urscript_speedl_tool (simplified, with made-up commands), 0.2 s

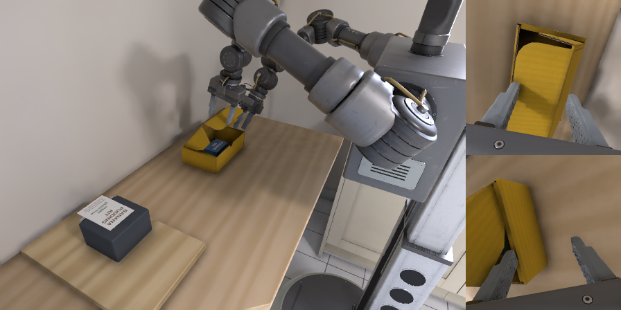R 46 546 1043, -44 87 -24, 44 44 78, 70. L -31 424 883, -22 97 13, -84 -26 48, 60. Base. Camera 1517, 1 55 83, 100 -3 0

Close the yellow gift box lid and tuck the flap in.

right: speedl(in_tool([0.000, 0.000, 0.000, 0.00, 0.00, 0.00]), a=5)
right: rq_move(93)
left: speedl(in_tool([0.007, 0.004, 0.008, 0.00, 0.00, 0.00]), a=5)
left: rq_move(116)
set_base([0.000, 0.000, 0.00])
